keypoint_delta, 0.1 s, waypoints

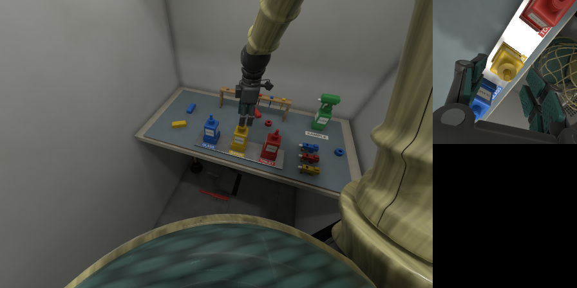R 116 439 523, 0 100 0, -4 0 -100, 62. Camera 644, 0 76 65, 100 0 0

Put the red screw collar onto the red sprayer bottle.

R516486515491501503508500494
